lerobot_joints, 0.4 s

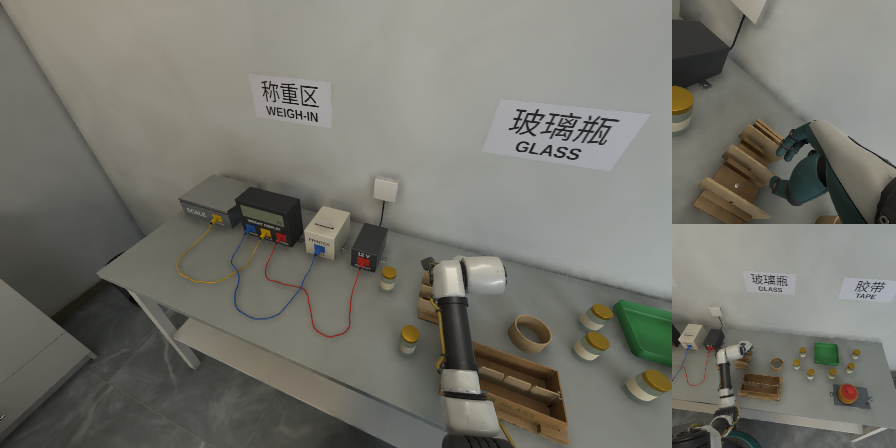R joints 22 2 90 -10 -72 15, 570 -279 93, 6 -4 -100, 96 -28 7, 28, tips 15 25 124, 23 68 125, 7 69 125, -9 40 66, -22 39 60. Torso joints 374. Base. Camera 88 3 705, 76 6 -65, 7 -100 0
{"j1.pos": 22.5, "j2.pos": 2.0, "j3.pos": 90.0, "j4.pos": -10.3, "j5.pos": -71.7, "j6.pos": 15.5, "grip.pos": 30, "thumb_x.pos": 15.0, "thumb_y.pos": 25.0, "thumb_z.pos": 124.4, "index_x.pos": 23.5, "index_y.pos": 68.1, "index_z.pos": 125.5, "middle_x.pos": 6.5, "middle_y.pos": 68.6, "middle_z.pos": 124.8, "ring_x.pos": -9.5, "ring_y.pos": 40.4, "ring_z.pos": 66.1, "little_x.pos": -21.6, "little_y.pos": 39.3, "little_z.pos": 59.6, "t1.pos": 373.8, "forward.pos": 0.0, "left.pos": 0.0, "turn_left.pos": 0.0}

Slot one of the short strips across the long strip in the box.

{"j1.pos": 21.3, "j2.pos": 2.1, "j3.pos": 87.2, "j4.pos": -10.5, "j5.pos": -67.3, "j6.pos": 16.4, "grip.pos": 17, "thumb_x.pos": 15.1, "thumb_y.pos": 31.7, "thumb_z.pos": 124.4, "index_x.pos": 23.5, "index_y.pos": 60.2, "index_z.pos": 125.6, "middle_x.pos": 6.5, "middle_y.pos": 62.7, "middle_z.pos": 124.9, "ring_x.pos": -9.5, "ring_y.pos": 40.3, "ring_z.pos": 65.8, "little_x.pos": -21.5, "little_y.pos": 39.4, "little_z.pos": 59.6, "t1.pos": 373.8, "forward.pos": -0.3, "left.pos": -0.1, "turn_left.pos": 0.0}
